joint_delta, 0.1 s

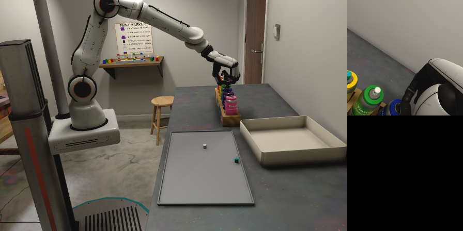R joints -1 18 100 -47 31 48, 742 -30 145, 10 -4 -99, 91 -40 10, 0, tips 24 57 153, 27 74 155, 9 62 103, -14 58 91, -30 56 82. Torso joints 481. Base. Camera 142 -1244 517, 23 90 -36, 96 -27 -6

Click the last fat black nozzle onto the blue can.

R501514510479486531500t505526485i506475483m500500495r500500496l501501496 T499 B500500500
